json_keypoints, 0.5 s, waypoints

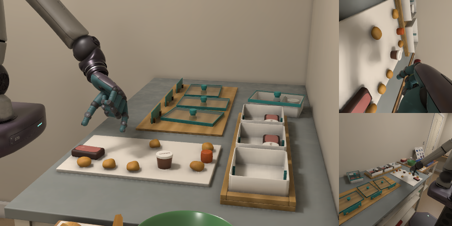R 388 2 946, -9 -67 -73, 100 -5 -8, 62, tips 15 -6 124, 15 98 125, 6 44 74, -10 40 66, -22 39 59. Base. Camera 800 -1045 1322, -21 93 -30, 97 22 0
{"arm": {"points": [398.8, 83.2, 1034.1, 347.8, 4.3, 949.0, 429.0, 0.6, 942.9], "thumb": [14.8, -5.5, 124.2], "index": [14.7, 98.4, 125.0], "middle": [5.7, 43.6, 73.8], "ring": [-9.7, 40.3, 65.8], "little": [-21.7, 39.1, 59.3]}, "base": [0.0, 0.0, 0.000]}

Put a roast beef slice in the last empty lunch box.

{"arm": {"points": [355.5, 78.7, 1000.8, 304.6, -0.6, 916.1, 385.5, -10.3, 915.8], "thumb": [14.9, -5.4, 124.2], "index": [14.8, 98.6, 124.9], "middle": [6.2, 43.6, 73.6], "ring": [-9.7, 40.3, 65.5], "little": [-21.5, 39.1, 59.4]}, "base": [0.1, 0.5, 0.000]}
